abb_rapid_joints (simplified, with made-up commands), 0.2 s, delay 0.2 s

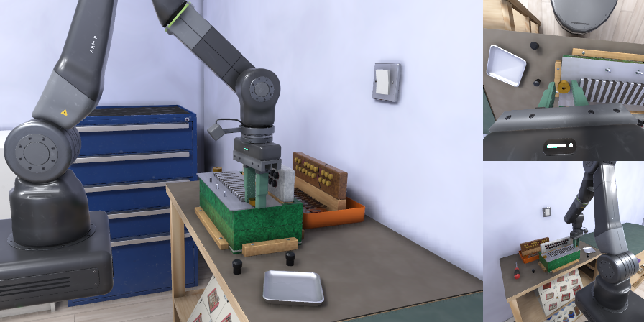R joints 8 30 102 0 48 161, 455 -124 113, 0 0 -100, -18 98 0, 32. Torso joints 487. Base. Camera 160 -893 387, 32 92 -23, 95 -32 1
MoveAbsJ [8.4,30.2,101.6,0.1,48.1,161.0], v10, fine, tool0;
g_MoveTo 31.7;
Set_torso [486.8];
Set_base [0.0,0.0,0.0];

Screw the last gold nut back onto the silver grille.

MoveAbsJ [8.3,30.2,101.6,0.1,48.2,154.9], v10, fine, tool0;
g_MoveTo 38.7;
